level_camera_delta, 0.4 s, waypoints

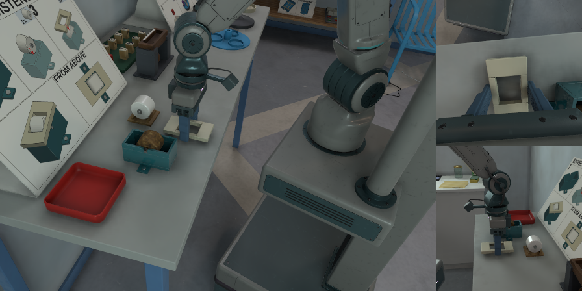R -24 498 638, 0 100 0, -23 0 -97, 59. Camera 515, 6 65 76, 100 -9 0

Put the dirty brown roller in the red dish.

R499501500500501500521
